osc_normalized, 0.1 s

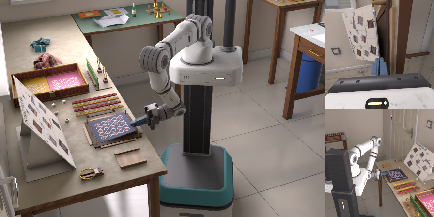R 372 -270 29, 51 -85 -14, -8 12 -99, 2. Base. Camera 1871 86 1037, -85 -12 -52, -13 99 -2

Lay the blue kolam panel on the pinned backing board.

[0.001, -0.002, -0.003, 0.003, -0.004, -0.007, 1.00, 0.000, 0.000, 0.000]
